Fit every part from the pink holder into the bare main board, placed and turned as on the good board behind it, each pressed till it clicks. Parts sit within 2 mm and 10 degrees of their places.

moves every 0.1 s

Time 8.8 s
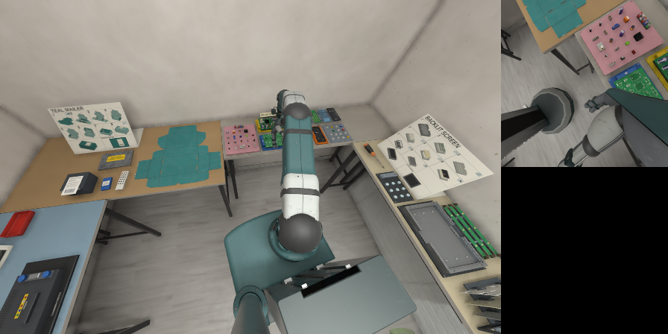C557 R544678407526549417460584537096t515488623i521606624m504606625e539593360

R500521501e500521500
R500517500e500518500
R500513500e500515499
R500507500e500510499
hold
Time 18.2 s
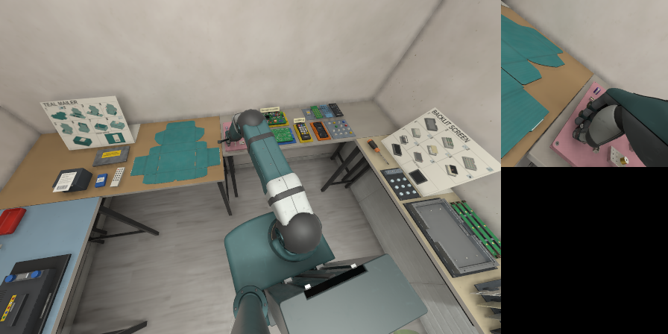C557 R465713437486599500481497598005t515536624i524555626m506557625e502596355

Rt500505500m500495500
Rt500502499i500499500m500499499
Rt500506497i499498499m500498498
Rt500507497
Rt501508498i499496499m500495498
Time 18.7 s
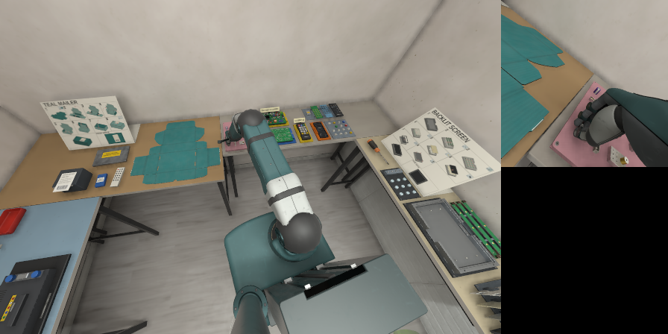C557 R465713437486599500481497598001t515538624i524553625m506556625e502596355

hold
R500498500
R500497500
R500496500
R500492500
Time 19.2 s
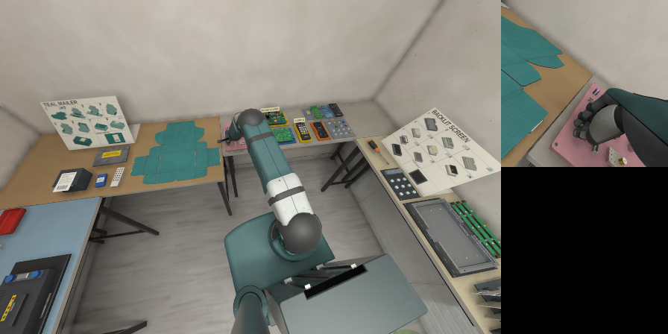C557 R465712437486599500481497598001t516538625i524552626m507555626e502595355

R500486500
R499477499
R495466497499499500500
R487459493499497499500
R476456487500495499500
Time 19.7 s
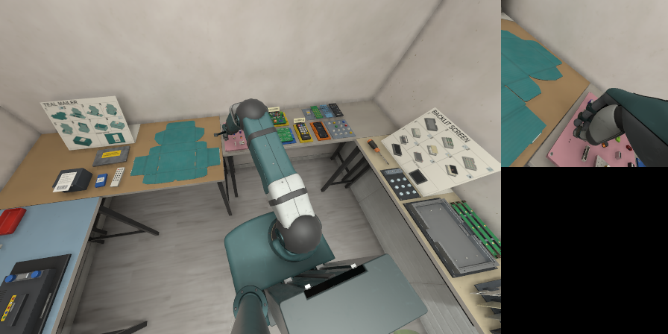C557 R461696435486599499478497598001t516538625i524552626m507555626e502584351

R465461480500493500500
R456470473500492500500
R454481470499491500500
R458491472499492500500
R468497478500494500500
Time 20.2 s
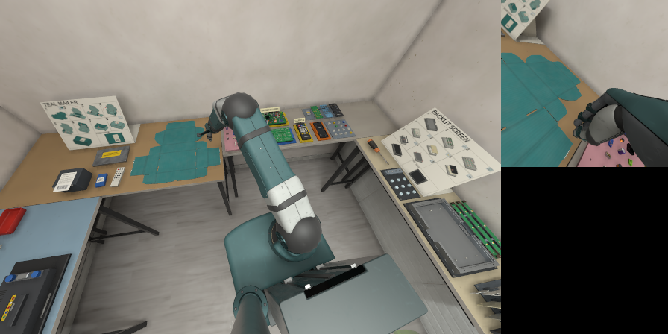C557 R442684422486599498466498594001t516538625i524552626m507555626e495573342

R479500484500496500500
R488500491500498500500
R495500496
hold
R499500499500500500500
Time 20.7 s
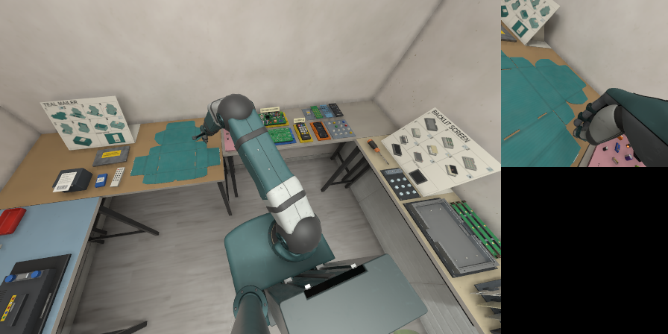C557 R436684418486599497462497592001t516538625i524552626m507555626e492573340

hold
R500500500
B500500499
B502500492
B506500480
R501501501 B510500464
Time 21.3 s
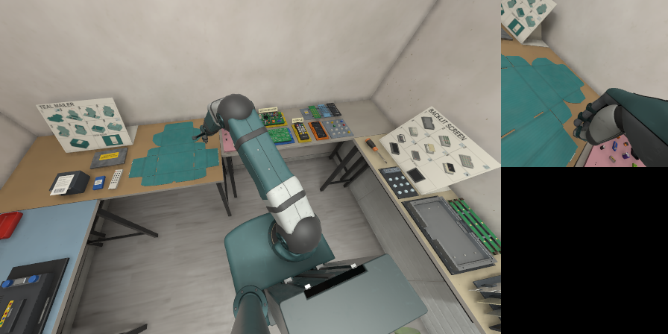C557 R436684418486599497462497592001t516538625i524552626m507555626e492573341

R501501502 B513499451
B516499439
R501500501 B518499432
B519499428
B520499426
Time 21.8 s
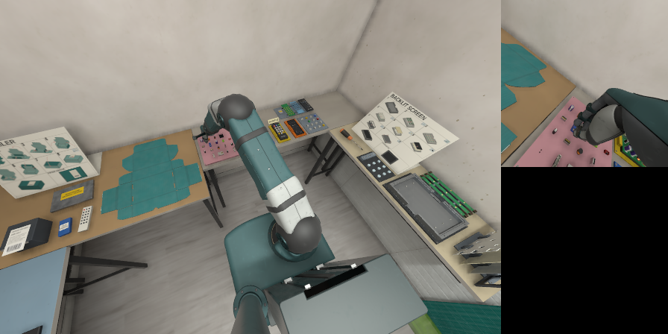C557 R437684418487599497462497592001t516538625i524552626m507555626e493573340

B520499427
B518499432
B516499440
B513499451
R500499499 B509499465
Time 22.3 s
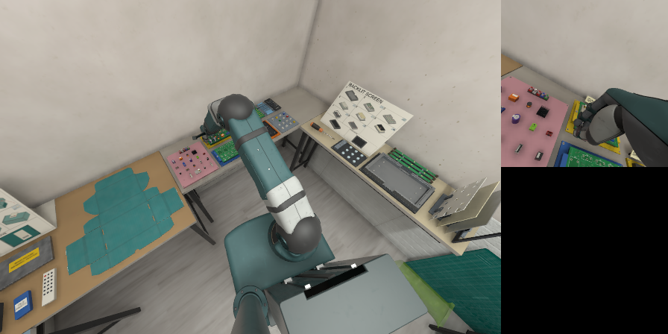C557 R436684418486599497462498592001t516538625i524552626m507555626e492573340

B505500480
R500499498 B504500492
R499500499 B510500494
B522499488
B535499479
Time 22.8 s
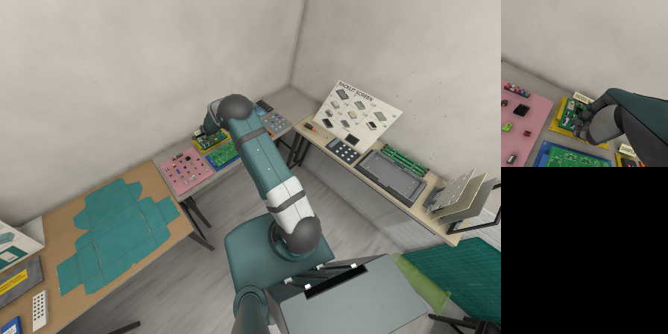C557 R436684419486599497462497592001t516538625i524552626m507555626e492573342

R501502503 B546499474
B555498469
B561498463
B564498462
B564498462
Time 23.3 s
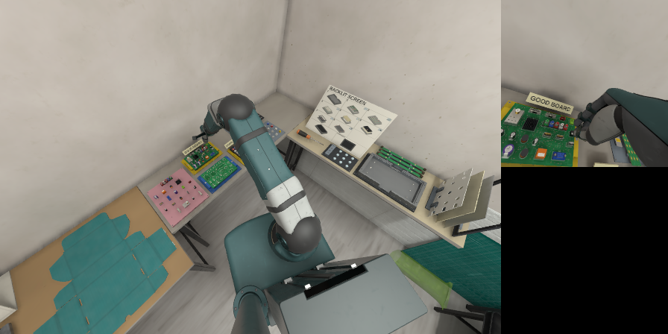C557 R436684418486599497462497592001t516538625i524552626m507555626e492573340

B561498463
B554498467
B546498473
B535499480
B523499488
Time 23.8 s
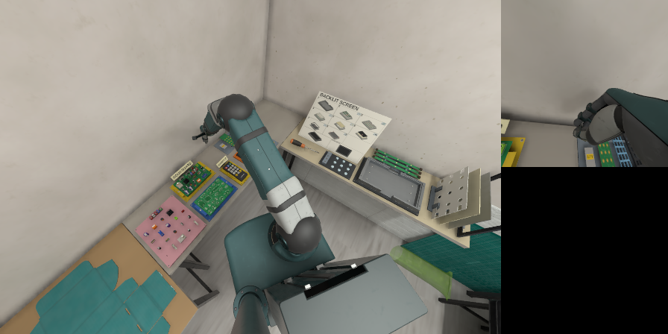C557 R436685417486599497462498592001t516538625i524552626m507555626e492573339

R500498498
hold
hold
hold
hold
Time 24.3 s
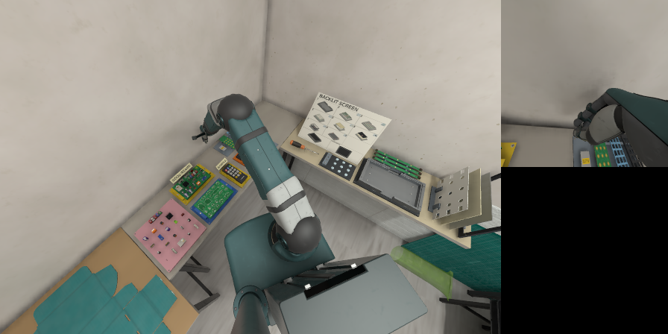C557 R436684418486599497462497592001t516538625i524552626m507555626e492573340

hold
hold
hold
hold
hold
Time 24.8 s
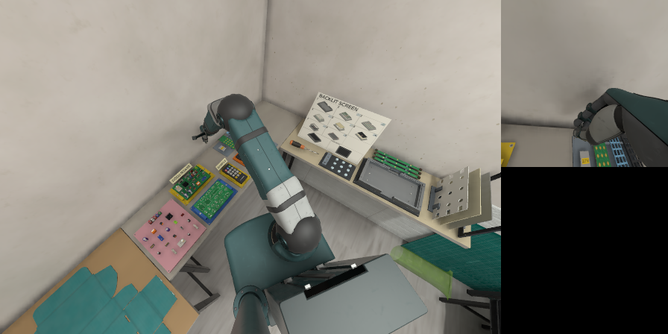C557 R436684418486599497462497592001t516538625i524552626m507555626e492573340

hold
R499500497500498498500
R498500494500495496500
R496500488500490492500
R494500483500485489500
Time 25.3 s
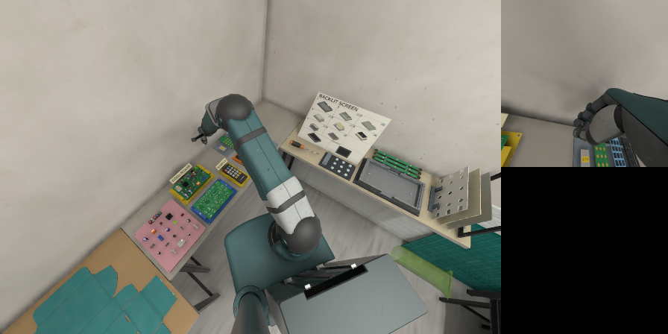C557 R435684414495600496452501588001t516538625i524552626m507555626e491572339

R493499477499479485500
R493499472499475483500
R492499470498472482500
R493500469498470482500
R494501469498469483500
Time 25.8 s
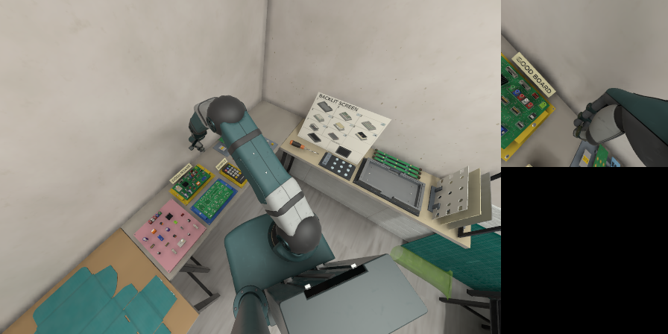C557 R433684399528596500419523554001t516538625i524552626m507555626e487570335

R496501468497469484500
R497500469496469484500
R497500469496468485500
R499501469496467486500
R500501469495467487500
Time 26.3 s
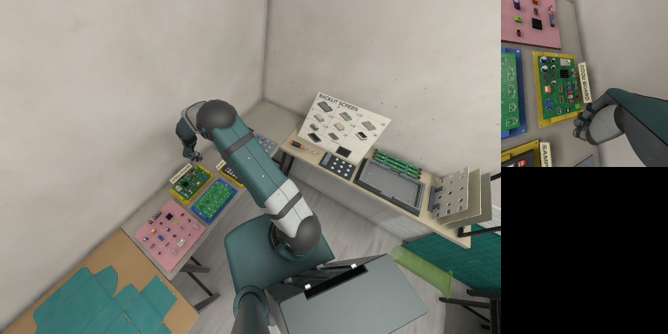C557 R433684384548586518413548500001t516538625i524552626m507555626e482569329

R501501469494467487500
R501501470494467488500
R502500470493467489500
R503500470492467490500
R504500470492467491500
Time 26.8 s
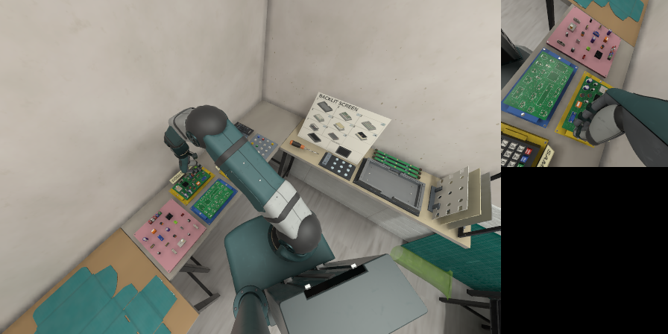C557 R434684368547580538441560447001t516538625i524552626m507555626e477569324

R504500470491467491500
R505500470490467491500
R506500471489467492500
R506500471488468493500t502507498i499496498
R506500471488468493500
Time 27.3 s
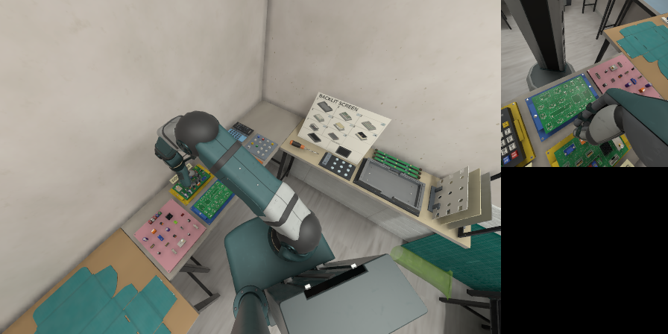C557 R436684353531583547493551415001t516538625i524552626m507555626e473567318

R506499471487468494500
R507499471486468494500
R508499471485469494500
R507500471484469494500
R507505471483470495500
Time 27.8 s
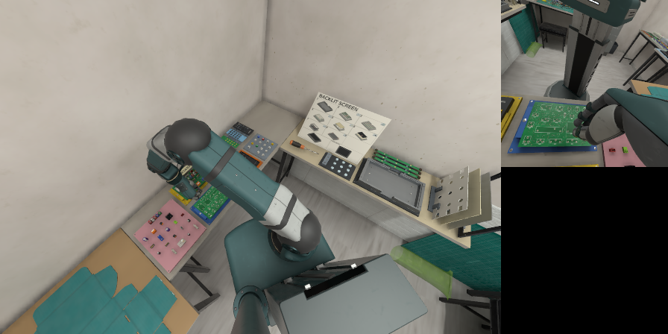C557 R438684338515591538544528415000t517538625i524552625m507555625e470567311

R508512472482471495500
R508520474482473495500
R507526476484476496500
R506531481487482497500
R504532487490487498500t499507497
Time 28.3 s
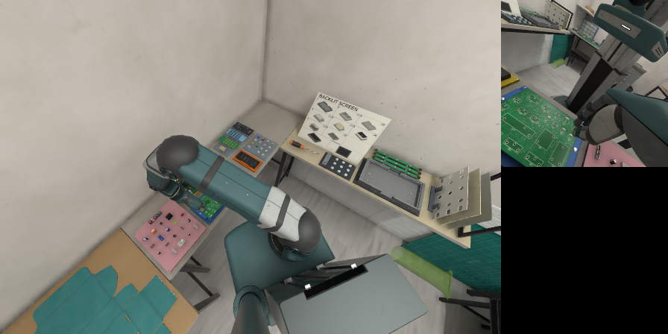C557 R442697323510599514581500441000t517538625i524552625m507555625e463575308

R503531493494493499500t499506498i499498499m499497499
R502528497497497500500t499505499
R501521499499499500500
R500514500
R500507500t500505498
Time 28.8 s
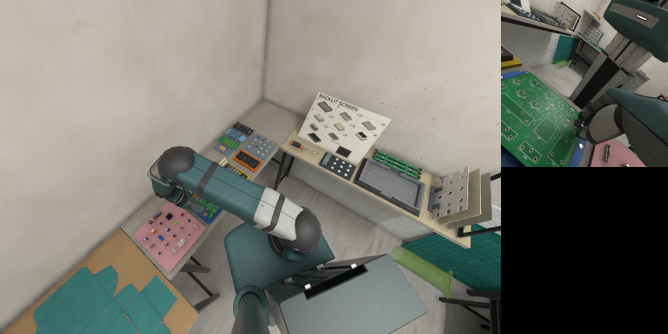C557 R442709321511599510584497445000t516538625i524552625m506555626e458586309

hold
hold
Rt499505498
hold
R501500500
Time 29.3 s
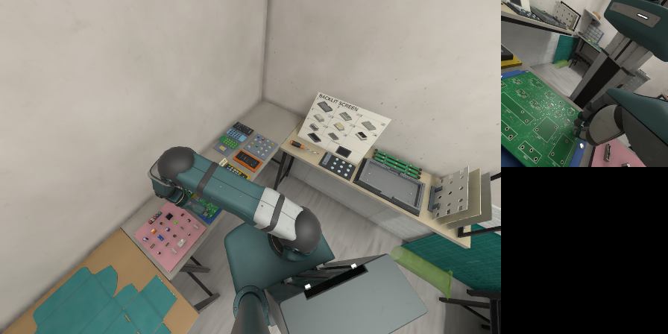C557 R442709321510599510584497445000t516538624i524552625m506555626e458586309

R501501501500500501500t499506498
R501502501m500496498
R500503500
R500503500
R500502500
